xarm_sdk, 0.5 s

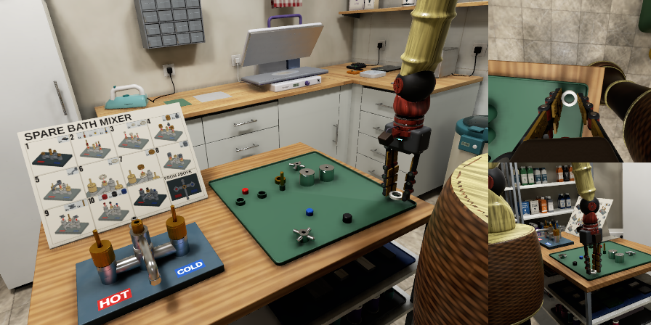R 383 -166 42, 0 0 -100, -100 -2 0, 33. Base. Camera -19 533 486, 78 -46 -42, -54 -84 -7
arm.set_servo_cartesian([382.7, -165.7, 41.7, 179.9, -0.1, -88.8])
arm.set_gripper_position(211)
base.move(0.0, 0.0, 0.0)

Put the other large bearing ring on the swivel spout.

arm.set_servo_cartesian([409.6, -60.2, 77.1, 180.1, 0.0, -74.9])
arm.set_gripper_position(140)
base.move(0.1, 0.1, 0.0)
